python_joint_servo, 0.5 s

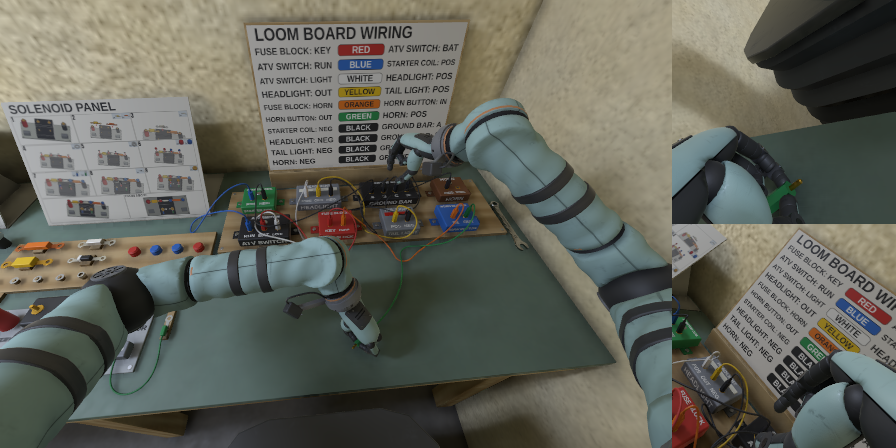R joints 48 51 -22 113 78 -85 60, 542 -165 218, 17 25 -95, 92 30 24, 12, tips 13 22 104, 13 57 105, 5 37 63. L joints 62 22 -71 100 112 -80 -30, 289 -71 12, 0 0 -100, 68 73 0, 0, tips 13 -30 90, 16 -47 91, 6 -37 53. Torso joints 280. Base. Head -5 43. Camera 121 -9 546, 66 -6 -74, -9 -100 1
right.servo_j([0.839, 0.883, -0.383, 1.970, 1.359, -1.489, 1.049])
right.gripper.move(0.012)
right.move_thumb(0.013, 0.022, 0.104)
right.move_index(0.013, 0.057, 0.105)
right.move_middle(0.005, 0.037, 0.063)
left.servo_j([1.086, 0.385, -1.232, 1.739, 1.951, -1.400, -0.525])
left.gripper.move(0.000)
left.move_thumb(0.013, -0.030, 0.090)
left.move_index(0.016, -0.047, 0.091)
left.move_middle(0.006, -0.037, 0.053)
torso.move(0.280)
base.move(0.000, 0.000, 0.000)
head.move(-0.086, 0.751)

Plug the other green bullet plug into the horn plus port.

right.servo_j([0.745, 0.920, -0.296, 1.879, 1.787, -1.397, 0.683])
right.gripper.move(0.013)
right.move_index(0.012, 0.057, 0.105)
right.move_middle(0.005, 0.037, 0.062)
left.servo_j([1.115, 0.424, -1.091, 1.788, 1.896, -1.352, -0.672])
left.move_thumb(0.017, -0.047, 0.079)
left.move_index(0.019, -0.030, 0.080)
